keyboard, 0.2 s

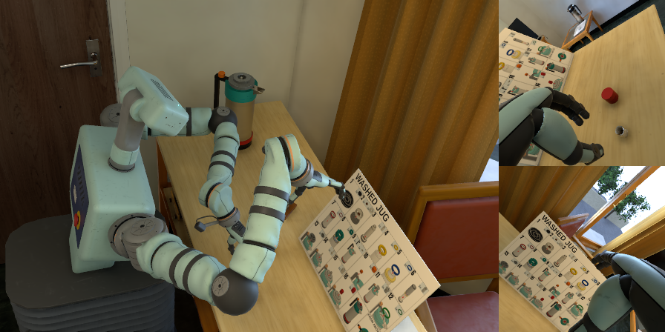R 209 893 885, 0 100 0, 95 0 31, 81, tips 12 -32 89, 18 110 90, 3 110 91. L 65 1206 970, 0 100 1, -88 0 48, 36, tips 12 -15 104, 20 -64 105, 6 -63 105. Base. Camera 1290, 5 67 74, 100 -7 0

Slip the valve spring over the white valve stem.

L> a4 f28 s17 q3 x1
